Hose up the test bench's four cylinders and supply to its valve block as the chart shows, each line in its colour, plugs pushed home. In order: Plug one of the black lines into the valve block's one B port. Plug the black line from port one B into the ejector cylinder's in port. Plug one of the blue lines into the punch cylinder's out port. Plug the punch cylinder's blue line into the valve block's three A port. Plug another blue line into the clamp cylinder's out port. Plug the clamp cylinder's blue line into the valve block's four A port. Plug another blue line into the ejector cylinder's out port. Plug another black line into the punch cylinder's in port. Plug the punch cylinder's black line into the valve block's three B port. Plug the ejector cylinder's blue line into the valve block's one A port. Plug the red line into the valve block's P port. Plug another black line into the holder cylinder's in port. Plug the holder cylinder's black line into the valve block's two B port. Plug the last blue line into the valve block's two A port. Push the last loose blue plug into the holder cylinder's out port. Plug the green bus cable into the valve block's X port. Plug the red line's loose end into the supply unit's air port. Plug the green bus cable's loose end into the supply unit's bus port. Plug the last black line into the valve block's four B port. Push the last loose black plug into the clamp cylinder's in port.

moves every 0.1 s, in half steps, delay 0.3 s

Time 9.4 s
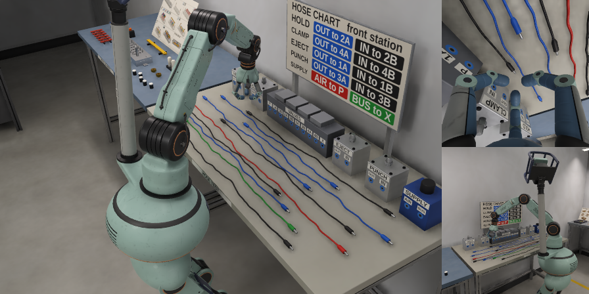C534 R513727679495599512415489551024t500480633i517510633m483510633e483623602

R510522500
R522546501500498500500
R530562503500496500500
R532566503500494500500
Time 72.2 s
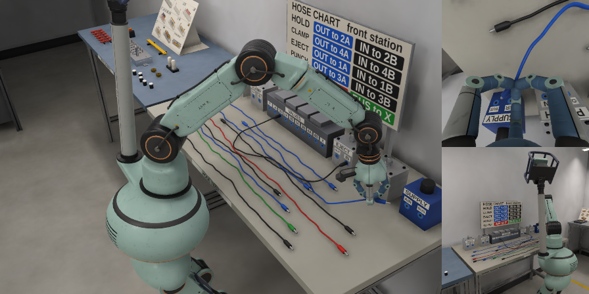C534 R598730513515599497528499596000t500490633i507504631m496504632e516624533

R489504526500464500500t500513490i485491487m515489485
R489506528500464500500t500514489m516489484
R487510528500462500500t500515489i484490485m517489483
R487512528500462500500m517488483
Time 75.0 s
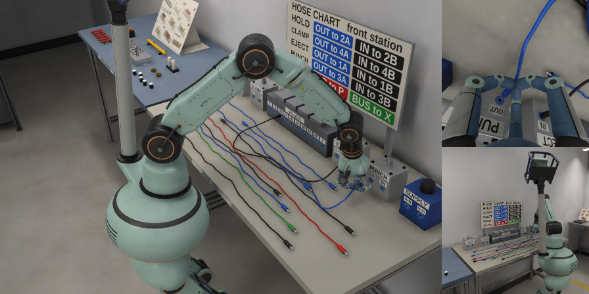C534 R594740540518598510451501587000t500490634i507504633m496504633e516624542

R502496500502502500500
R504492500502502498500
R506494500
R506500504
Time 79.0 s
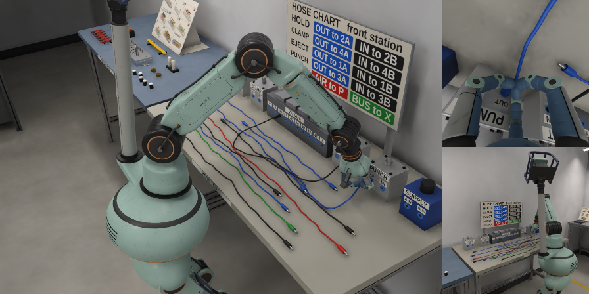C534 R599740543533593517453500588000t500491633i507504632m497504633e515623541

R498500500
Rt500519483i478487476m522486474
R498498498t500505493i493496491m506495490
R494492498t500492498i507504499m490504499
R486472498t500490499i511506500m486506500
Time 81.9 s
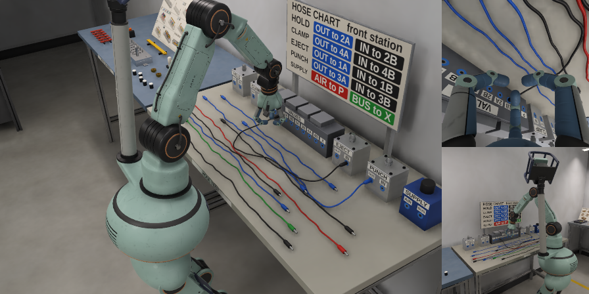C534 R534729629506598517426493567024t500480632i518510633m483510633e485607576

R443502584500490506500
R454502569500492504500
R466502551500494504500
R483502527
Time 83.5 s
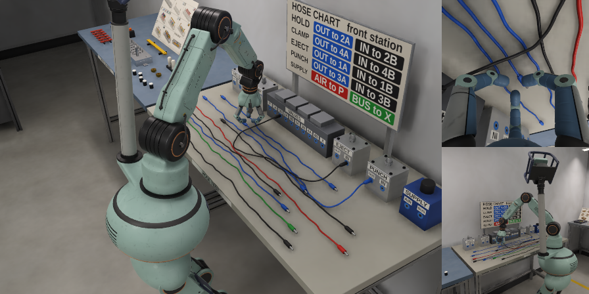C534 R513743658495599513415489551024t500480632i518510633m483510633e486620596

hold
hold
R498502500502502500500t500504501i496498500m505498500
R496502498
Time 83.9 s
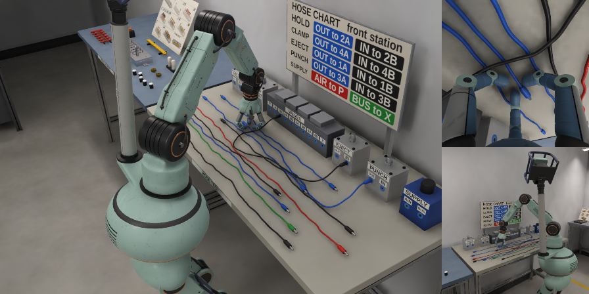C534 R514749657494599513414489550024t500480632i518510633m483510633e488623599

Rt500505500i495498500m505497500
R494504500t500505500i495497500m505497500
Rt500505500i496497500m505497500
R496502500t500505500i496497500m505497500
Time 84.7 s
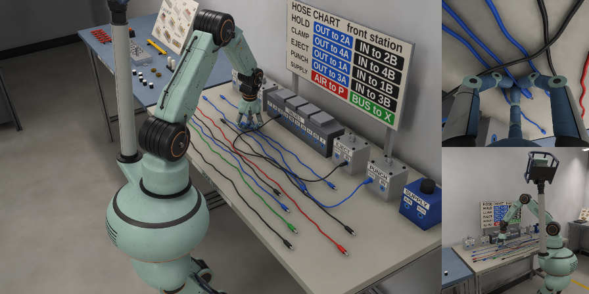C534 R513749657495599513414489551007t500487633i511506633m491505633e488623598

Rt500502498i497498497m503499498
R498500500t500505497i493496495m506498495
R500480500
R502460502m506498496
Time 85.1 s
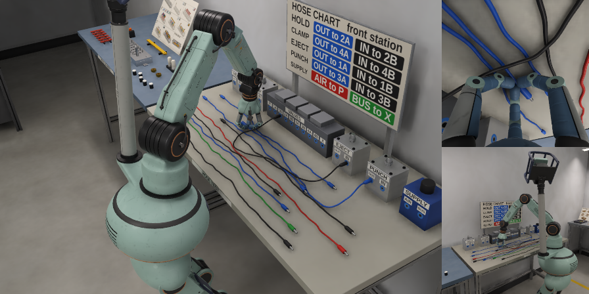C534 R513749657495599514414489550003t500490634i510505635m493503635e488623598

R504452502
R504456502
R502474502
R500490500
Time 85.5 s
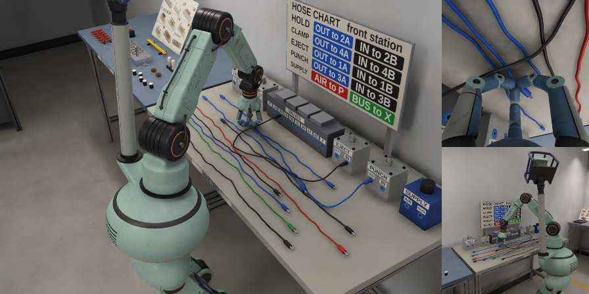C534 R513745657495599514414489551002t500491633i510505635m493503634e486620596

hold
hold
R506494494500508500500t500504497i491495494m508497495
R510488490500518500500t500508494i486493489m513494490
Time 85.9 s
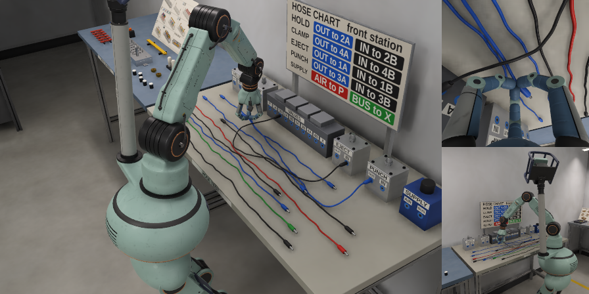C534 R513739657495599514414488551002t500492633i510505635m494502634e485618594

R514482484500526500500t500512490i481490483m518491484
R519478481500534500500t500512491i480490483m518491484
R521480479500536500500i480490483m518491483
R519482479500536500500
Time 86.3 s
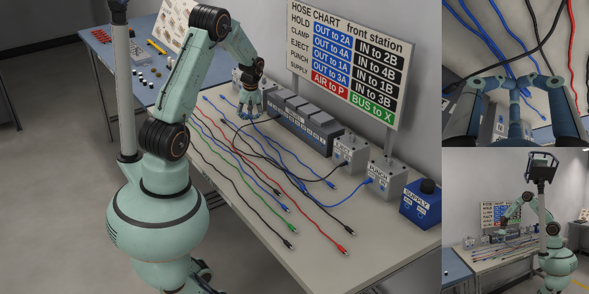C534 R515738656495599514418488556000t500493632i510504634m494502634e485617593

R519484479500538500500
R519484479500538500500
R519486477500538502500
R519490477500536500500
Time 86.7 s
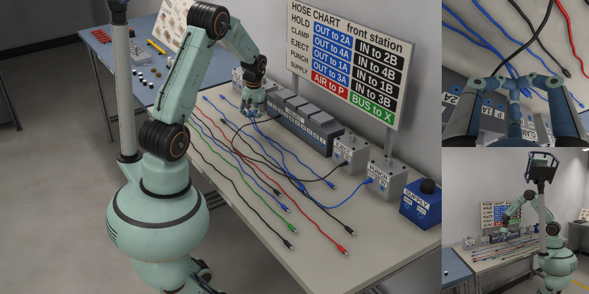C534 R519733651499599515436488576000t500493632i510504634m494502633e484613588

R519492477500536500500
R519494477498536500500
R519496477498536500500
R517500477500536500500
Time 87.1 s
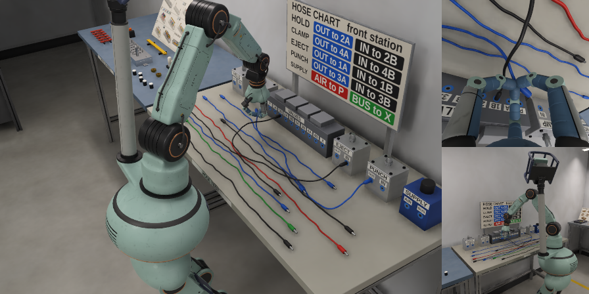C534 R523731647502599515457487589000t500493632i510504634m494502633e484611584

R517502477500536500500
R517502477500538500500
R517506475500538500500
R517508475500536500500
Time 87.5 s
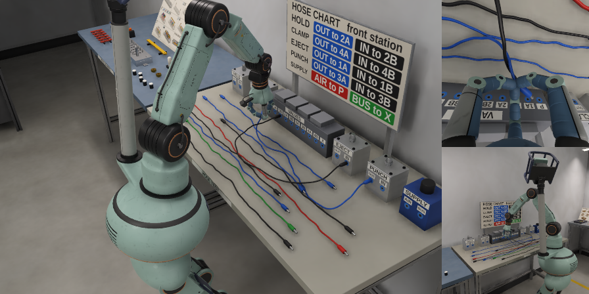C534 R527730641507599514487487598000t500493632i510504634m494502633e484609582

R519508473500536498500
R519510473500536498500
R517512473500536500500
R519512473500536500500
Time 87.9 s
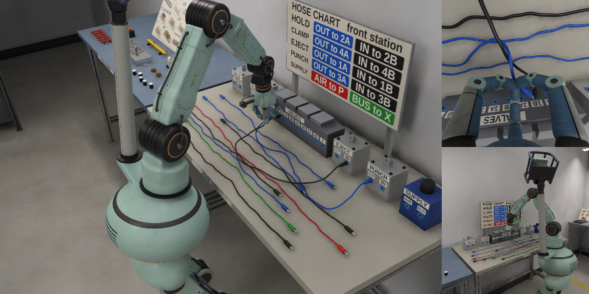C534 R531731636510599512516487598000t500493632i510504634m494502633e485609580

R521510477500536498500
R521512479500534498500
R523514483500528500500
R528516487500520500500
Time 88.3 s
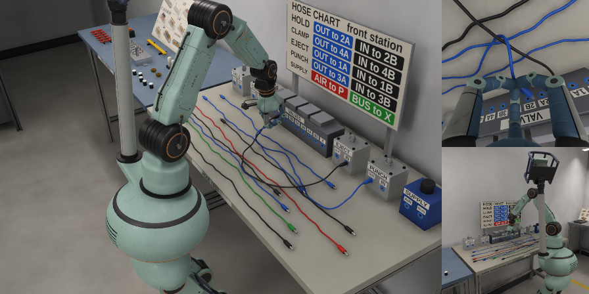C534 R536733629513599509542486590000t500493632i510503634m494502633e486609579

R534520493500510500500
R534522497
R522514501
R506504500
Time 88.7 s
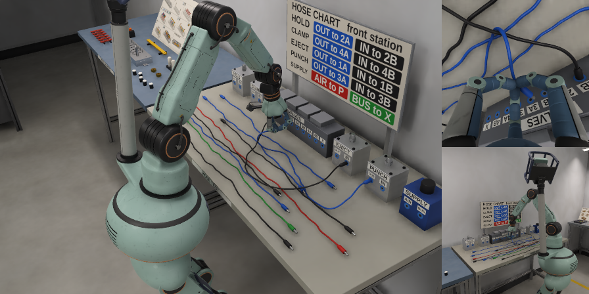C534 R541736625515599506561486578000t500493632i510503634m494502633e489611580

hold
hold
hold
hold
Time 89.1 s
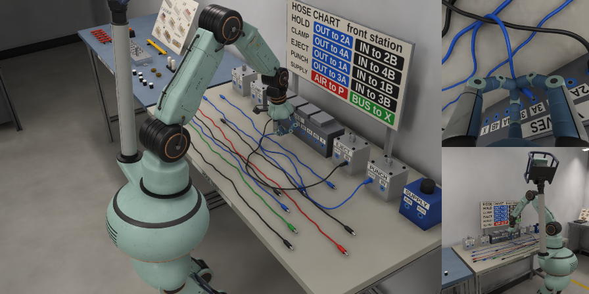C534 R546739625515599506562486578000t500493632i510503634m494502633e493614581

hold
R502500502500502502500
R506498504498506506500
R510496506494510510500
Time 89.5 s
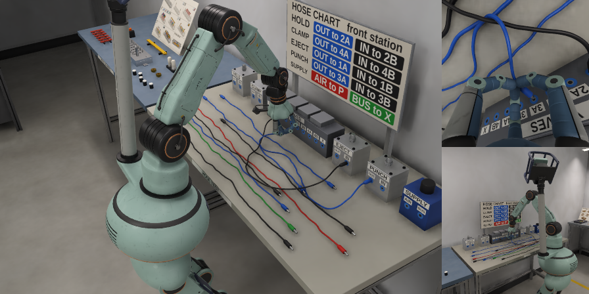C534 R546739625515599506561486578000t500493632i510503634m494502633e493614581

R510498504496508508500
R510504502
R510506500
R510506502
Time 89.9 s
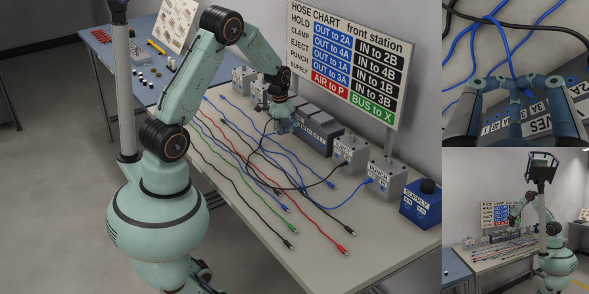C534 R547739626511599503565490575000t500493632i510503634m494502633e494616582

R510502504
R508498504
R508498506500500500500
R510498506i479491483
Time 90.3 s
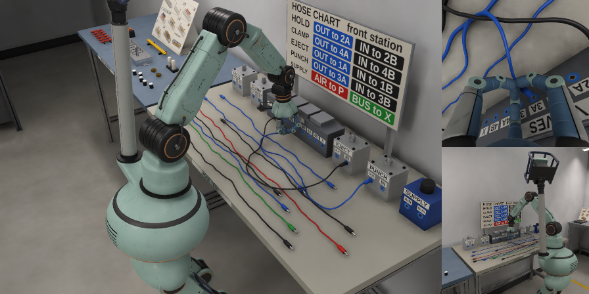C534 R549740626510599502566492574000t500493632i510503634m494502633e496618583

R512500506
R500500498
hold
R498500500t500512490
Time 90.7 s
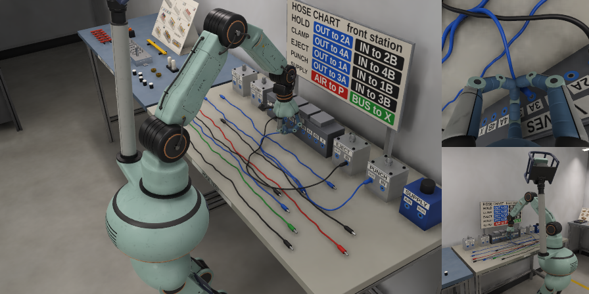C534 R550739627510600502566492574000t500493633i510503634m494502633e497618583

hold
hold
hold
R502500498506498486500t500511491i480491484m517491485
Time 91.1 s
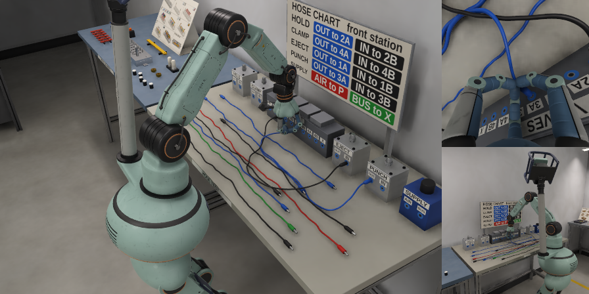C534 R550740627510599502566492574000t500493633i510503634m494502633e497618583

R506500498513498472500t500510492i481492486m516492486
R508498500517498469500t500511492i481492485
R508498504517498471500t500512490i480491483m518491483
R508498508511498480500t500515488i477490479m521490480
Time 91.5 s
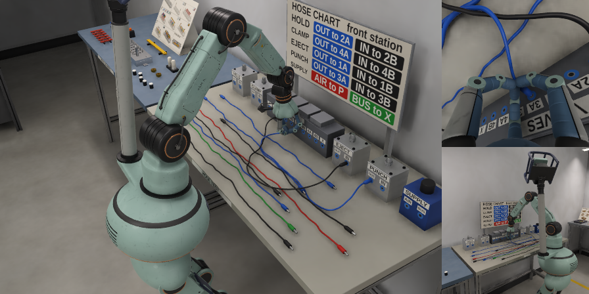C534 R551740627517598506565485574000t500493633i510503634m494502633e496617583

R512498512t500517486i474489476m523489476
R518500513t500519484i472488472m525488473
R522500513t500521481i470487468m527487469
R524498513t500523479i469486464m528486465
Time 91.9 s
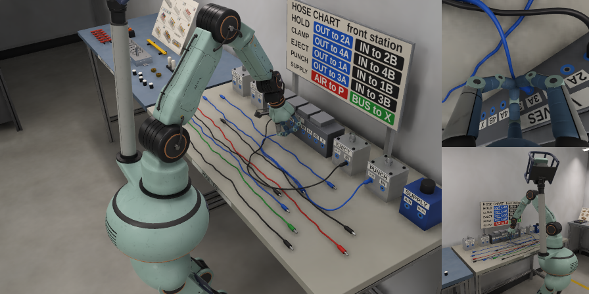C534 R552739627532593515560468573000t500492633i510502634m495501633e492614581

R524500513i469487465
R520500513
R516500510i469487465m527487466
R508500506
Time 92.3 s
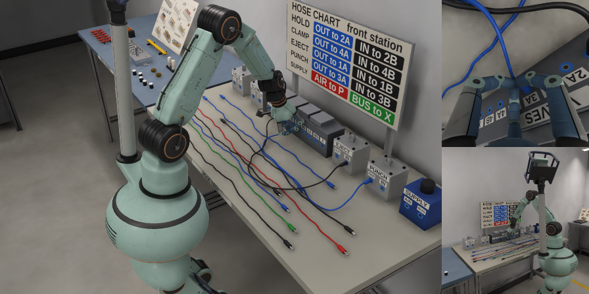C534 R553739628533593514560468573000t500491633i510501634m496500633e493614581

R498500500
R492500496
R490500494
R492500496
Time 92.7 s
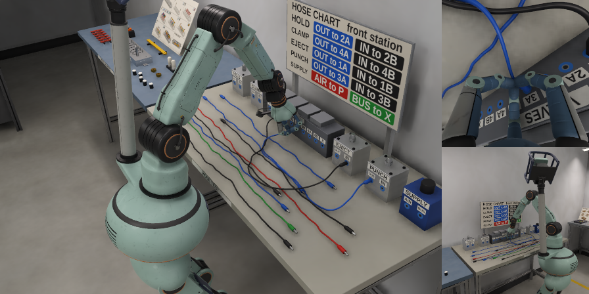C534 R553739628533593515560467573000t500491633i510501634m496500633e493614581

Rt500521481i471487469m526487469
Rt500523478i469486464m528486465
hold
Rt500522479i469486466m528486466
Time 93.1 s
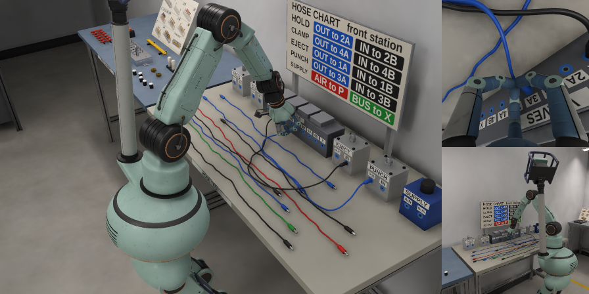C534 R552739628533593515560467573000t500492633i510502634m496501633e492613581

R496498496t500515485i476489475m520490476
Rt500500495i492499491m503500492
R494498496t500489499i506507498m489508499
R492492496t500487500i508508499m487509500
R486470494t500488502i510507501
R480454497500498500500t500496501i505503501
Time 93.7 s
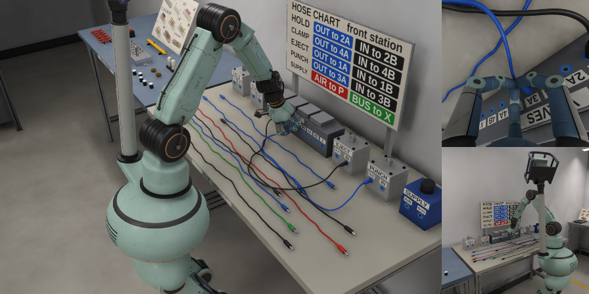C534 R552739628533593515560467573001t500492631i510503633m494502631e492613581

R474458511500488502500m498501501
R469470525498476504500i499499500
R469484535496468504500
R469494541496466504500m501500500
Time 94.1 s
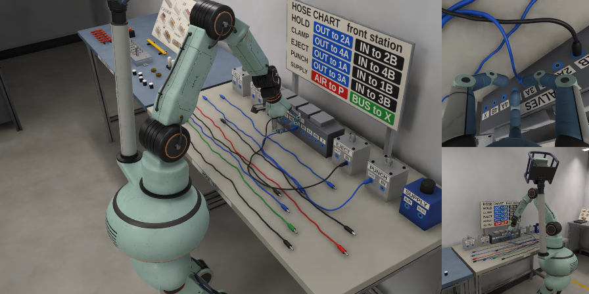C534 R548732627533593516559467574025t500479632i518511632m482510632e488609578

R469500545498464504500
R469500545498464504500
R467500545496466504500
R467500547496464504500
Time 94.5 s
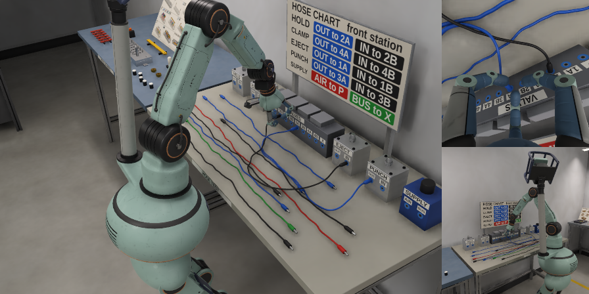C534 R540729635526594520540470587024t500480632i517510632m483510633e484608577

R469500547496464504500
R469500547496464504500
R467500547496464502500
R467500545496466502500
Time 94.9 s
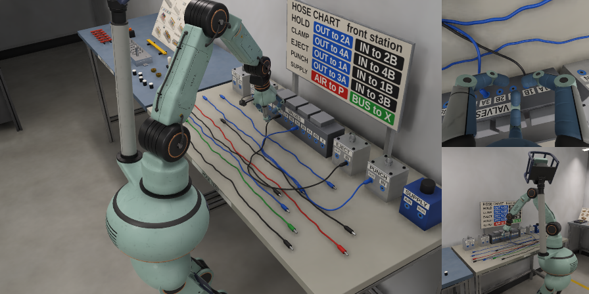C534 R533729646518596523515474595024t500480633i517510632m483510633e483609581

R469500545496466502500
R469500547498464502500
R469500547496464502500
R467500547496464502500
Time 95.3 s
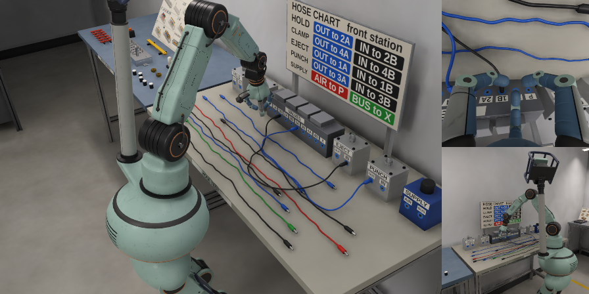C534 R525729656510597523489478597024t500480633i517510632m483510633e483611586

R469498545496466500500
R469500545496466500500
R467500547496466500500
R467500547496464500500
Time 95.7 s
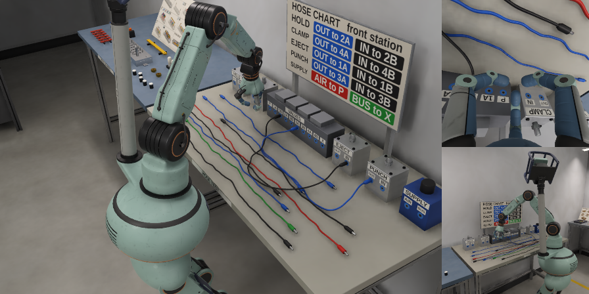C534 R518729666503598522463481591024t500480633i517510632m483510633e482615592

R469500547496464498500
R469500547496466498500
R467500545496466498500
R469500543496466498500
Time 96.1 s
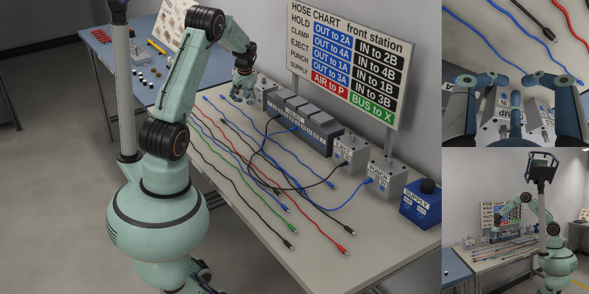C534 R510729676499598518440485578024t500480633i517510632m483510633e481619598

R473500537498472500500
R479500529498480500500
R490500516500490500500
R498502504500496500500
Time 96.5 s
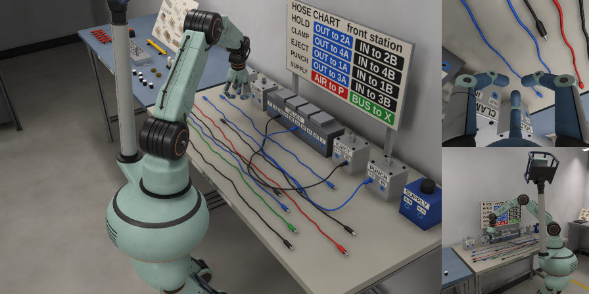C534 R503729686496599514421488561024t500480633i517510632m483510633e479624605

hold
hold
hold
B500504500
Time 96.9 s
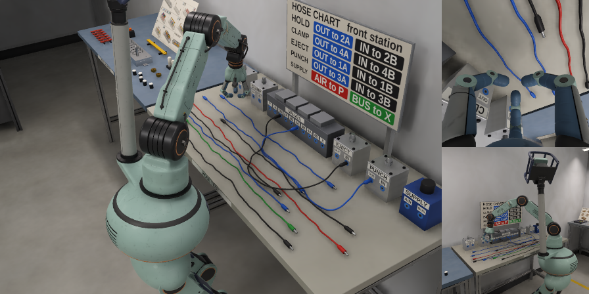C534 R501729689495599513417489555024t500480633i517510632m483510633e478627608

B501510500
B502516500
B503522500
R500500502 B503527500
B503531500
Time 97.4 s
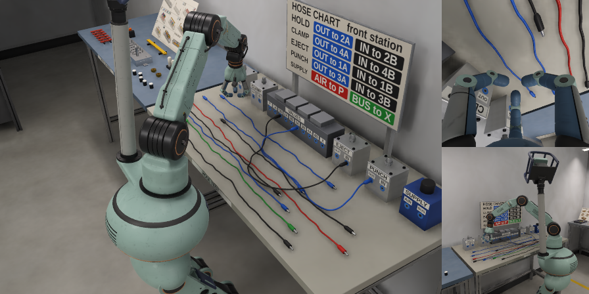C534 R500729690495599513417489555024t500480632i517510632m483510633e477627610

B504532501
B504534501
B504532500
B503530500
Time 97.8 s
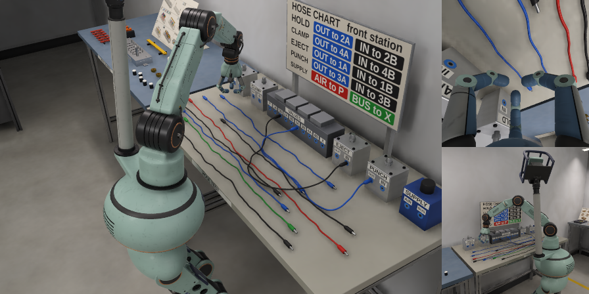C534 R497729699495599513417489555024t500480633i517510632m483510633e473627621

B503527500
B503523500
B502517500
B501510500
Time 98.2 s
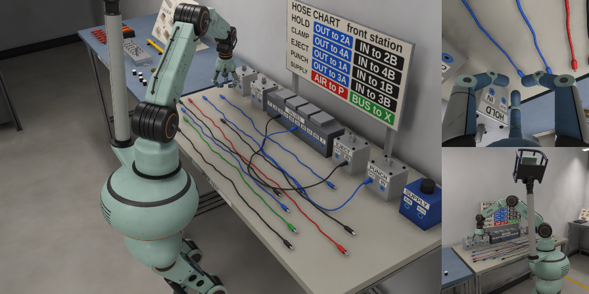C534 R491729715495599513417489555024t500480633i517510632m483510633e468627634

hold
hold
hold
hold
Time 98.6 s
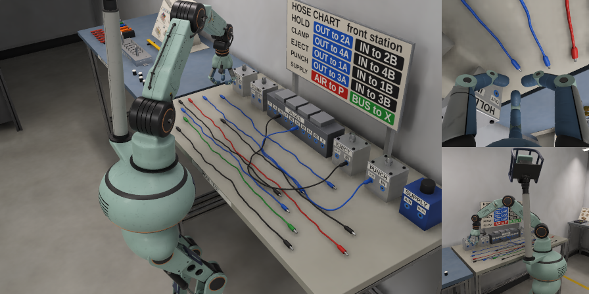C534 R487729723495599513417489555024t500480632i517510632m483510633e465627642

hold
hold
hold
R504522496500496500500
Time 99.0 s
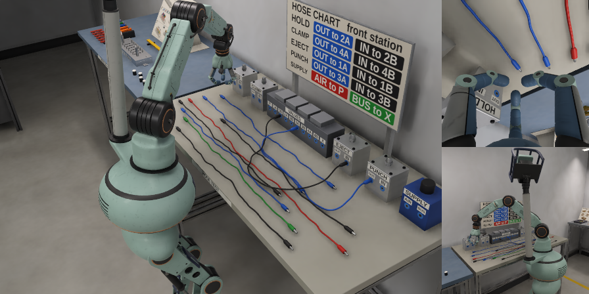C534 R488729722495599513417489555024t500480633i517510632m483510633e465627641

R510546492500492500500
R514560490500490500500
R514562488500490500500
R510552492
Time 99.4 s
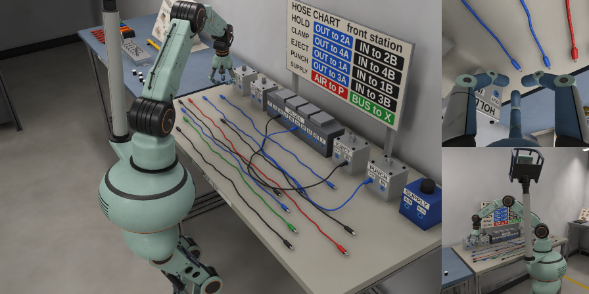C534 R488731722495599513417489554024t500480632i517510632m483510633e465627642

R504542496
R502536496500498500500
R500530498
R500518500
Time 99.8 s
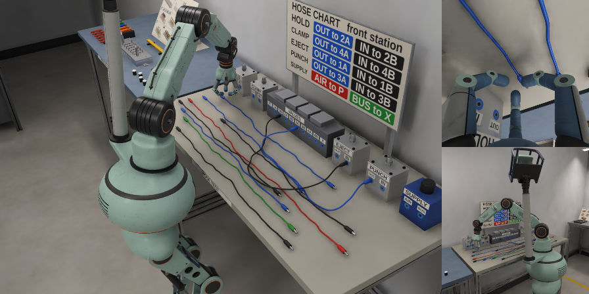C534 R491743720494599513413489549024t500480632i517510632m483510633e468633645

hold
hold
R498502500502500498500t500504501i496498501m504497500
hold
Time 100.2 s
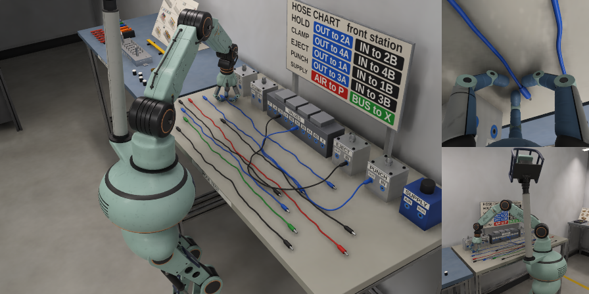C534 R491750719494599512413489548023t500480632i517510632m483510633e470636647

R498502498t500504501i496498500m504497500
R498504498t500504501i495497500m504497500
R496504498i495497500m504498500
Rt500503501i495497500m505498500
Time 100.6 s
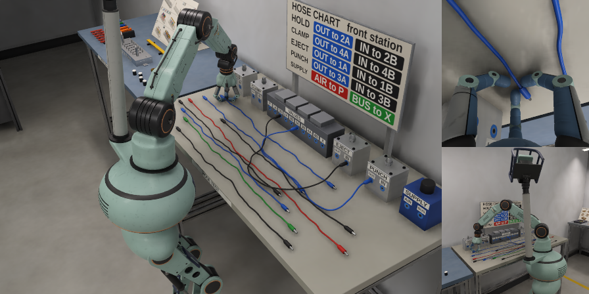C534 R491750719495599513413489548017t500484632i515509633m485508633e469635647

Rt500504501i495497500m505498500
Rt500504500i495497499m505498499
Rt500503500i499499499m506498499
Rt500500499m506497499
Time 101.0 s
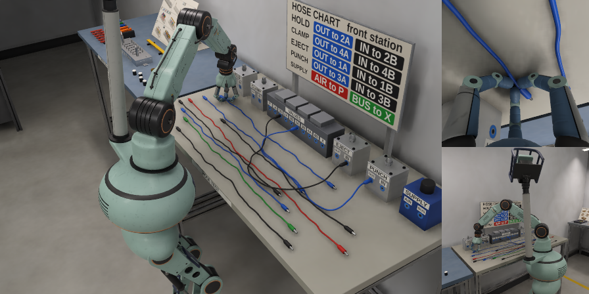C534 R490750719495599513413489548008t500488632i510506633m489505633e469635646

Rm506497499
R498500500t500502499i497498498m503499498
R500482500t500504498i494496496m505499496
R502462502
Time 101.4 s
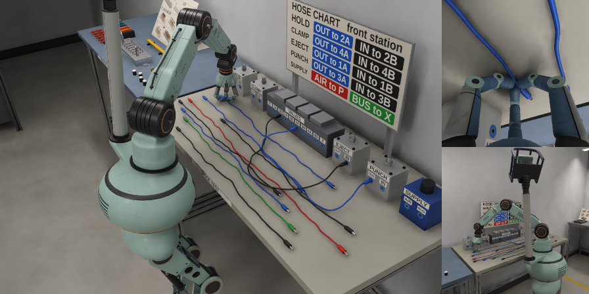C534 R490750719495599513413489548005t500490633i510506634m492504634e469635646

R504450502i495497497m504499497
R504454502
R502472502
Rt500502499
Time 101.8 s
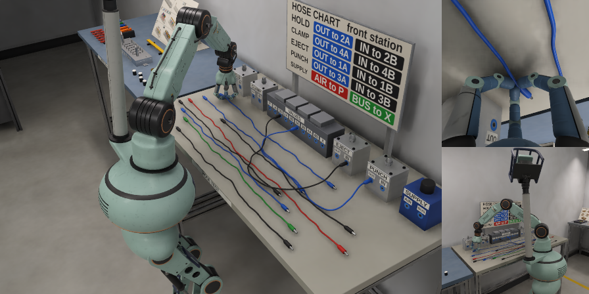C534 R490746719495599513413489548004t500490633i510506634m493503634e468633645

hold
hold
hold
hold
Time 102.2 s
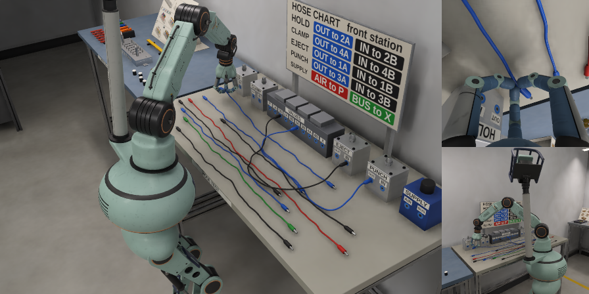C534 R491739719495599513413489548004t500490632i510506634m493503634e468630643

hold
hold
hold
hold
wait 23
